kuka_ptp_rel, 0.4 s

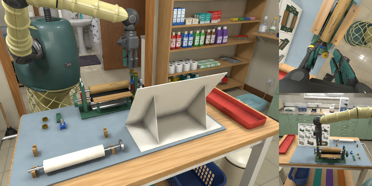R joints 133 16 56 92 -48 -75 164, 734 37 1096, 0 -2 -100, -95 30 0, 42. Torso joints 554. Base. Camera 1389 -724 1439, -54 70 -46, 79 61 0

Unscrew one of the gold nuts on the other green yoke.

PTP_REL {A1 2.34, A2 -3.40, A3 -4.35, A4 -0.76, A5 4.38, A6 3.14, A7 -0.90}
